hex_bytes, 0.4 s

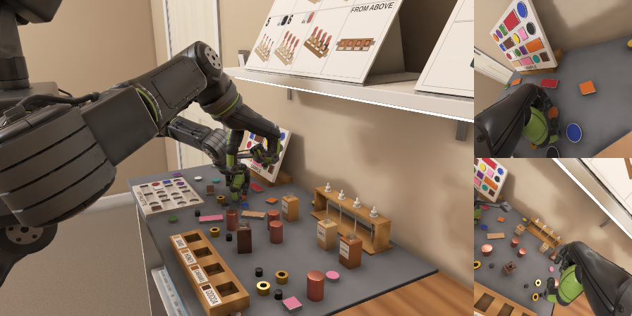R 23 235 634, 0 100 1, 90 0 43, 18, tips 17 24 106, 17 70 108, 6 43 74, -10 40 66, -21 39 60. L -5 447 976, 0 100 -1, -37 -1 -93, 11, tips 17 -28 106, 18 -65 107, 6 -43 71, -10 -40 63, -21 -39 57. Base. Camera 448, -1 31 95, 100 4 0

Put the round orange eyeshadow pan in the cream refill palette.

800800800800800800D108008008008008008008008008008008008008008008008047FF707800800800FFF80C7DB7F780B8237FA8017FF7C38028017C88087F27D7800800800
